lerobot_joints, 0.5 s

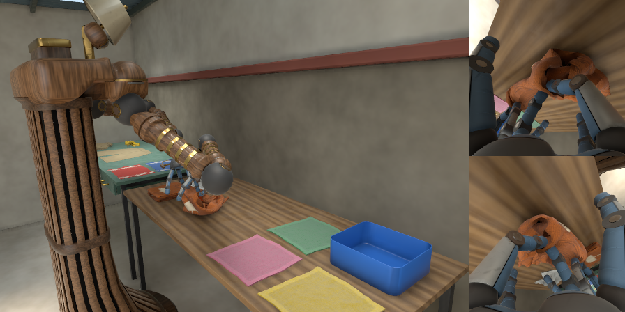R joints 76 61 -109 138 65 -82 -23, 429 -153 135, 2 34 -94, 4 94 34, 1, tips 0 -12 174, 116 0 177, 0 9 173, -116 0 177. L joints 35 87 -116 131 66 -53 9, 437 -22 132, -1 -34 -94, 4 94 -34, 1, tips 0 12 174, 116 0 177, 0 -9 173, -115 0 177. Torso joints 381. Base. Camera -379 -1419 649, 62 75 -22, 77 -64 -4
{"right_j1.pos": 75.8, "right_j2.pos": 60.7, "right_j3.pos": -108.6, "right_j4.pos": 138.1, "right_j5.pos": 64.9, "right_j6.pos": -81.8, "right_j7.pos": -23.3, "right_grip.pos": 1, "right_thumb_x.pos": 0.0, "right_thumb_y.pos": -11.7, "right_thumb_z.pos": 174.3, "right_index_x.pos": 115.5, "right_index_y.pos": -0.1, "right_index_z.pos": 176.6, "right_middle_x.pos": -0.2, "right_middle_y.pos": 9.0, "right_middle_z.pos": 173.3, "right_ring_x.pos": -115.5, "right_ring_y.pos": 0.0, "right_ring_z.pos": 176.9, "left_j1.pos": 34.7, "left_j2.pos": 87.0, "left_j3.pos": -116.5, "left_j4.pos": 130.7, "left_j5.pos": 66.3, "left_j6.pos": -52.7, "left_j7.pos": 8.8, "left_grip.pos": 1, "left_thumb_x.pos": 0.0, "left_thumb_y.pos": 12.3, "left_thumb_z.pos": 174.4, "left_index_x.pos": 116.0, "left_index_y.pos": 0.0, "left_index_z.pos": 177.1, "left_middle_x.pos": 0.0, "left_middle_y.pos": -8.8, "left_middle_z.pos": 172.7, "left_ring_x.pos": -115.4, "left_ring_y.pos": 0.0, "left_ring_z.pos": 176.9, "t1.pos": 380.9, "forward.pos": 0.0, "left.pos": 0.0, "turn_left.pos": 0.0}

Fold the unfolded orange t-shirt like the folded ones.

{"right_j1.pos": 81.9, "right_j2.pos": 59.5, "right_j3.pos": -120.0, "right_j4.pos": 141.2, "right_j5.pos": 56.4, "right_j6.pos": -78.9, "right_j7.pos": -23.0, "right_grip.pos": 0, "right_thumb_x.pos": 0.0, "right_thumb_y.pos": -0.8, "right_thumb_z.pos": 167.2, "right_index_x.pos": 115.2, "right_index_y.pos": -0.1, "right_index_z.pos": 176.7, "right_middle_x.pos": -0.1, "right_middle_y.pos": -7.8, "right_middle_z.pos": 161.8, "right_ring_x.pos": -115.2, "right_ring_y.pos": 0.0, "right_ring_z.pos": 177.1, "left_j1.pos": 34.9, "left_j2.pos": 81.3, "left_j3.pos": -122.2, "left_j4.pos": 133.9, "left_j5.pos": 54.9, "left_j6.pos": -54.8, "left_j7.pos": 15.5, "left_grip.pos": 0, "left_thumb_x.pos": 0.0, "left_thumb_y.pos": 1.9, "left_thumb_z.pos": 168.0, "left_index_x.pos": 115.7, "left_index_y.pos": 0.0, "left_index_z.pos": 177.2, "left_middle_x.pos": 0.0, "left_middle_y.pos": 7.4, "left_middle_z.pos": 161.5, "left_ring_x.pos": -116.0, "left_ring_y.pos": 0.0, "left_ring_z.pos": 177.2, "t1.pos": 380.3, "forward.pos": 0.0, "left.pos": 0.0, "turn_left.pos": 0.0}
